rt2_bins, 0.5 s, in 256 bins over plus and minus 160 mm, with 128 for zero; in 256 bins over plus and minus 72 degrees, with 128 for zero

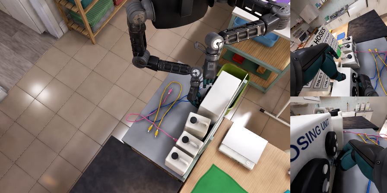R 473 18 57, 52 32 -79, 53 -85 0, 1, tips 13 36 124, 16 60 126, 7 45 63, -10 43 56. L 460 2 406, 1 0 -100, -94 34 -1, 42, tips 15 -8 124, 15 -85 125, 6 -44 74, -10 -40 66. Base. Camera 983 -396 1638, -39 6 -92, 26 96 -5

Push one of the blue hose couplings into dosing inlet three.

0 129 129 128 128 128 128 218 124 94 141 123 164 142 128 128 130 128 127 130 128 128 128 128 128 128 145 128 128 128 128 128 128 128 128 128 128 128 128 128 128 128
